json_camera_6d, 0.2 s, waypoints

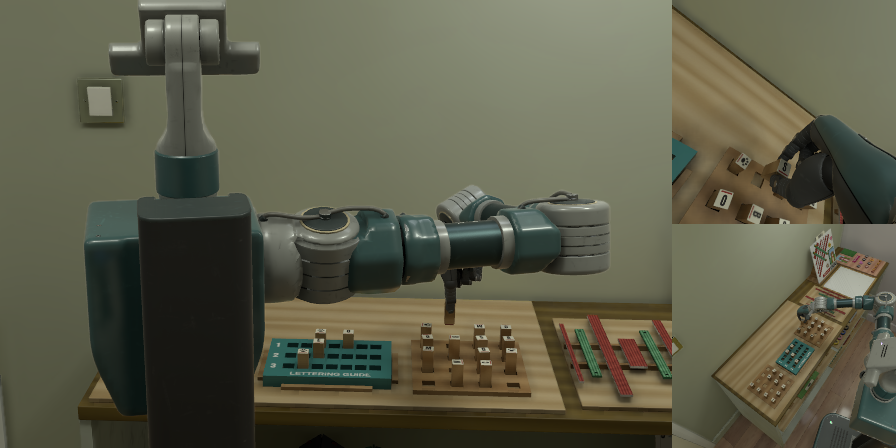R 198 135 1944, 0 95 31, 8 -31 95, 5, tips 15 32 124, 16 60 125, 7 44 67, -10 40 59, -21 40 54. Base. Camera 830, 0 -95 -31
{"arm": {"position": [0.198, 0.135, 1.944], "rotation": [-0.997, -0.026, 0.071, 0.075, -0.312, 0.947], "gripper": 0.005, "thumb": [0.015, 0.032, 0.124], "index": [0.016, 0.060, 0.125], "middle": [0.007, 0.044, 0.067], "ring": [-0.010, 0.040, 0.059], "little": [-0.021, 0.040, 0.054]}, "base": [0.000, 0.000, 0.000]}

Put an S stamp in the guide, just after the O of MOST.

{"arm": {"position": [0.168, 0.118, 1.933], "rotation": [-0.997, -0.026, 0.070, 0.074, -0.309, 0.948], "gripper": 0.000, "thumb": [0.016, 0.046, 0.119], "index": [0.018, 0.046, 0.120], "middle": [0.007, 0.044, 0.065], "ring": [-0.010, 0.041, 0.057], "little": [-0.021, 0.040, 0.053]}, "base": [0.000, 0.000, 0.000]}
